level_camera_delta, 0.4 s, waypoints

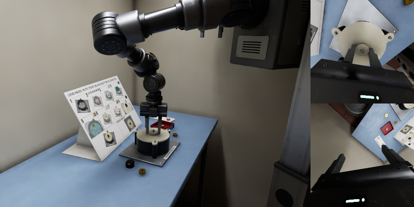R 289 -9 1198, 0 100 0, -88 0 -48, 110. L 0 387 872, 0 100 0, 100 0 -6, 39. Base. Camera 479, 1 29 96, 100 -2 0

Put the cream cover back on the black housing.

R500500500500500500500 L500499500500500500512 B500500499
